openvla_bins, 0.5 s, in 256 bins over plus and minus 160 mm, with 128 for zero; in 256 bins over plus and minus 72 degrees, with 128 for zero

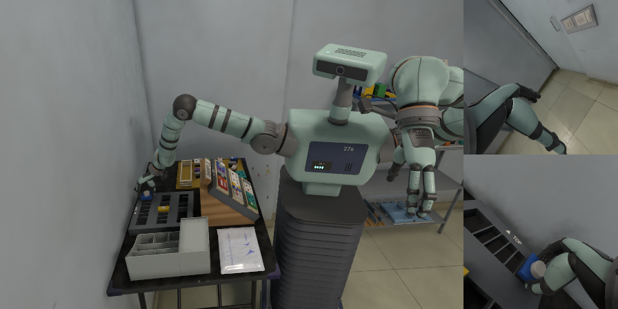R -376 176 1196, -1 89 46, -99 4 -10, 39, tips 12 13 105, 17 65 105, 4 65 105. L 299 67 475, -1 88 47, 12 -47 88, 81, tips 13 10 103, 18 -89 104, 3 -90 105. Base. Camera 783, 1 -88 -47

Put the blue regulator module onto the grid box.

127 131 131 128 128 128 78 128 128 128 128 128 128 128 128 128 128 128 128 128 128 128 255 128 128 128 128 128 128 128 128 128 128 128 128
